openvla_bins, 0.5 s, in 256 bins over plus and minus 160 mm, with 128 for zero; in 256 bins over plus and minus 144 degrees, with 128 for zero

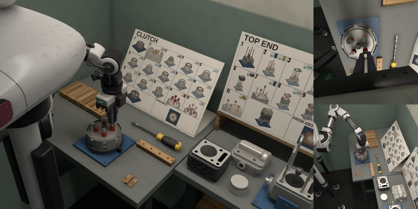R -152 50 1140, -7 80 59, 51 -49 71, 9. Base. Camera 1643, 6 -80 -59

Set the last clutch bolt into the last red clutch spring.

128 133 131 128 128 128 0 128 128 128
